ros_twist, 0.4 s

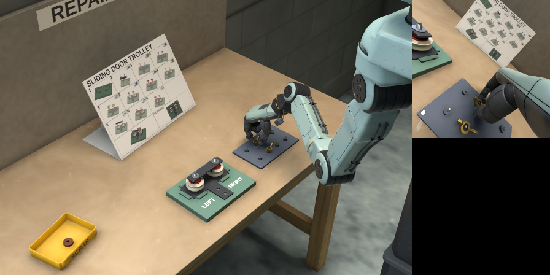R 600 -257 30, 0 0 -100, 99 16 0, 6, tips 19 38 149, 21 74 151, 8 52 90, -14 49 80. Base. Camera -394 1164 1390, 51 -60 -62, -75 -66 1

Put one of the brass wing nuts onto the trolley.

twist: {linear: {x: 0.001, y: 0.000, z: 0.005}, angular: {x: 0.00, y: 0.00, z: 0.00}}
gripper: {position: 0.000}
thumb: {thumb_x: 0.003, thumb_y: 0.023, thumb_z: -0.008}
index: {index_x: 0.003, index_y: -0.022, index_z: -0.010}
middle: {middle_x: 0.000, middle_y: -0.003, middle_z: -0.011}
ring: {ring_x: 0.000, ring_y: 0.000, ring_z: -0.010}
cmd_vel: {linear: {x: 0.000, y: 0.000}, angular: {z: 0.000}}
